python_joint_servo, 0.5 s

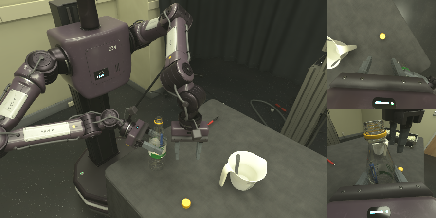R joints 57 57 -92 132 17 -46 51, 498 -34 126, 83 45 -33, 53 -83 19, 61. L joints 120 -4 -129 63 -56 41 119, 612 -24 161, 12 -11 -99, -69 -73 0, 56. Torso joints 585. Camera 908 -419 743, -56 54 -62, 69 72 1
right.servo_j([1.002, 0.996, -1.608, 2.304, 0.300, -0.810, 0.883])
right.gripper.move(0.061)
left.servo_j([2.098, -0.063, -2.252, 1.091, -0.970, 0.715, 2.082])
left.gripper.move(0.056)
torso.move(0.585)

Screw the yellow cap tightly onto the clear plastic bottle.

right.servo_j([0.944, 1.061, -1.580, 2.362, 0.325, -0.801, 1.045])
right.gripper.move(0.057)
left.servo_j([1.856, -0.055, -2.214, 1.023, -0.762, 0.424, 2.096])
